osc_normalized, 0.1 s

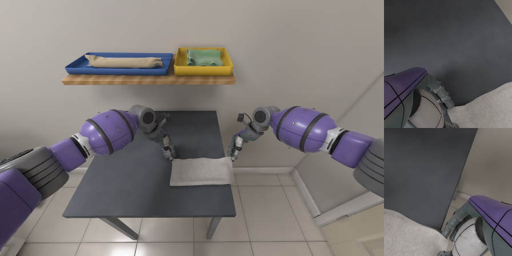R 527 -170 34, -56 35 -75, 80 1 -60, 24, tips 15 27 124, 21 66 125, 4 67 125, -12 66 122. L 529 86 34, -56 -36 -75, -80 0 60, 24, tips 15 -27 125, 21 -67 125, 4 -67 125, -13 -67 121. Base. Head 0 45. Camera 167 0 560, 71 0 -70, 0 -100 0

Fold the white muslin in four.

[0.016, -0.038, 0.006, 0.007, -0.016, -0.004, 0.49, 0.000, 0.000, 0.000, 0.000, 0.000, 0.000, 0.000, 0.000, 0.000, 0.000, 0.000, 0.000, 0.017, 0.040, 0.008, -0.007, -0.018, 0.007, 0.50, 0.000, 0.000, 0.000, 0.000, 0.000, 0.000, 0.000, 0.000, 0.000, 0.000, 0.000, 0.000, 0.000, 0.000, 0.000, 0.000, 0.000]
